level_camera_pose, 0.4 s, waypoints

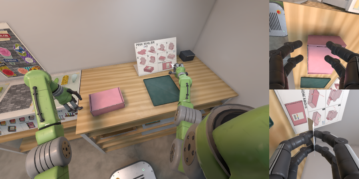R 362 572 738, 9 21 97, 2 -98 21, 0, tips 18 -6 146, 18 6 146, -18 6 146, -18 -5 146. L -348 559 351, 21 97 12, -37 -3 93, 50, tips 18 33 147, 18 -33 146, -18 -33 146, -18 33 147. Base. Head -19 50. Camera 1543, 0 77 64, 100 0 0
R591643434509521597502402521000t500500500i500500500m500500500r500500500 L413640338521597512463497593050t500500500i500500500m500500500r500500500 B500500500 E500500

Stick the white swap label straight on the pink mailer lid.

R563642435503522598501402522000t500505498i500491496m500488494r500511495 L413640338521597512463496593050
